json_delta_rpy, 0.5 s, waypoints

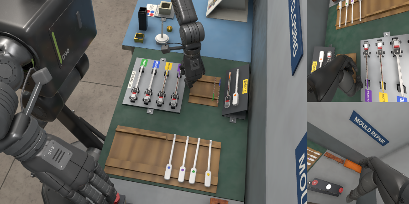R 311 -382 494, 0 0 -100, 100 0 0, 96, tips 15 -12 123, 21 106 124, 4 106 125, -13 107 122, -28 104 102. L 317 306 49, -32 34 -88, -61 63 47, 4, tips 17 -33 106, 18 -61 108, 6 -44 74, -9 -40 66, -21 -39 60. Base. Camera 532 -590 1102, -22 56 -80, 93 36 0

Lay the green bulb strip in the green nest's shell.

{"right": {"position": {"x": 0.4, "y": -0.4, "z": -0.1}, "rotation": {"roll": 0.1, "pitch": 0.1, "yaw": 0.0}}, "left": {"position": {"x": 54.4, "y": -2.5, "z": -0.5}, "rotation": {"roll": 2.0, "pitch": 2.7, "yaw": -49.2}, "thumb": {"thumb_x": 0.1, "thumb_y": -0.3, "thumb_z": 0.0}, "index": {"index_x": -0.3, "index_y": -0.1, "index_z": -0.1}, "middle": {"middle_x": 0.0, "middle_y": 0.0, "middle_z": 0.1}, "ring": {"ring_x": 0.0, "ring_y": 0.0, "ring_z": -0.4}, "little": {"little_x": 0.2, "little_y": 0.0, "little_z": 0.1}}, "base": {"forward": -0.1, "left": 0.0, "turn_left": 0.0}}
